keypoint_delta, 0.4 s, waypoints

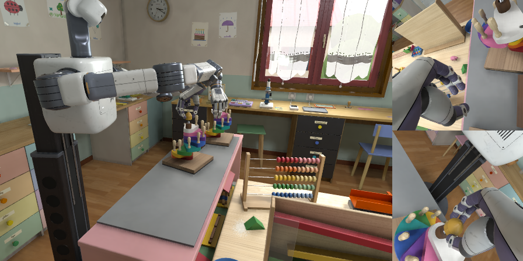R -29 280 1047, 0 100 -1, -98 0 -21, 23, tips 14 28 124, 24 66 125, 6 66 124, -10 42 57, -22 42 51. L 106 321 1211, 0 100 0, -21 0 98, 22, tips 15 -28 124, 23 -65 125, 6 -65 126, -10 -40 66, -22 -39 60. Base. Camera 1322, 0 32 95, 100 -1 0

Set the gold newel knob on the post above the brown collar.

R500502500486500499513500505t502514496i498491498m500496499r499501499l501499501 L501499498499500505500500496t500500500i500500500r500500499l500500500 B500500500
